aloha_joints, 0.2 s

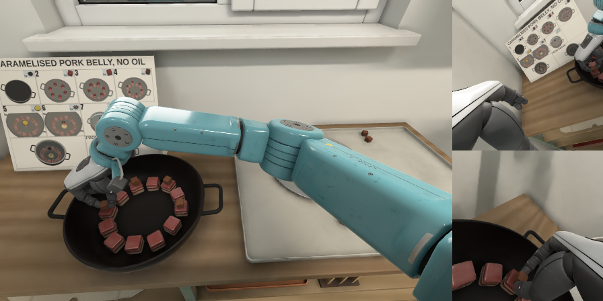R joints 91 8 -73 81 70 -65 3, 568 94 53, 0 0 -100, 40 91 0, 4, tips 15 32 124, 16 58 125, 7 44 63. L joints 83 70 -12 134 90 -115 51, 410 330 264, 0 0 -100, -100 0 0, 96, tips 15 12 123, 21 -106 124, 4 -106 125. Torso joints 148. Base. Head -26 42. Camera 218 -36 436, 68 -32 -66, -43 -90 0
[1.441, 1.224, -0.209, 2.338, 1.564, -2.013, 0.886, 1.00, 0.015, 0.012, 0.123, 0.021, -0.106, 0.124, 0.004, -0.106, 0.125, 1.584, 0.135, -1.270, 1.413, 1.219, -1.134, 0.051, 0.04, 0.015, 0.032, 0.124, 0.016, 0.058, 0.125, 0.007, 0.044, 0.063, 0.148, 0.000, 0.000, 0.000, -0.447, 0.725]

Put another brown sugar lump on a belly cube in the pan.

[1.443, 1.224, -0.209, 2.338, 1.565, -2.014, 0.887, 1.00, 0.015, 0.012, 0.123, 0.021, -0.106, 0.124, 0.004, -0.106, 0.125, 1.576, 0.136, -1.274, 1.414, 1.212, -1.125, 0.051, 0.00, 0.015, 0.033, 0.123, 0.016, 0.058, 0.124, 0.007, 0.045, 0.063, 0.148, 0.000, 0.000, 0.000, -0.444, 0.726]
